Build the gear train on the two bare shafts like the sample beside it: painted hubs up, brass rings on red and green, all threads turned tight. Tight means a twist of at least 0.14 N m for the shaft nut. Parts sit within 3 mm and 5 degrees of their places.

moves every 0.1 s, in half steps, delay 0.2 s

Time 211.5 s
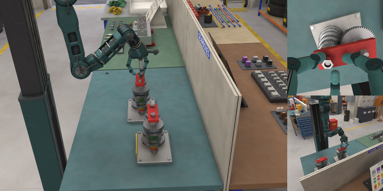C530 R490668605500600500431500427033t500474653i521512653m479512652e423645577

R517500526t500499500
R510500535
R502500536
R491500529m506496498
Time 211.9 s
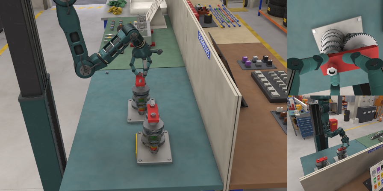C530 R493668608500600500431500428036t500476652i521512653m474515654e427644579

R480500519
R471500506m501499500
R466500494
R469502486i496498498
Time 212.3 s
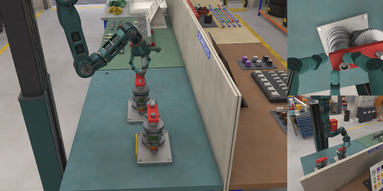C530 R490668613501600500431501428034t500475652i525514654m480512652e425644579

R477500480i494497497
R491500474i494497498
R504502472i498499500
R516502474i500500501
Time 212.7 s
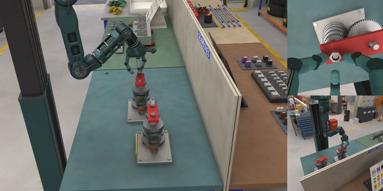C530 R485668609500600501431501428032t500475652i520512652m479512653e420645576

R527502475t500504499
R528502483
R528500498t500506499i501500500
R525498514
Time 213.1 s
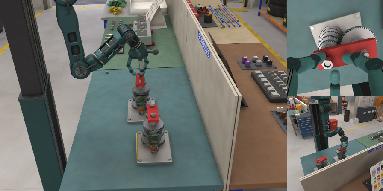C530 R490669605500600501431500428032t500474653i521512653m479512653e423645577

R520500525t500501500
R511500533t500499500
R502500536m505497498
R491500531m507496498
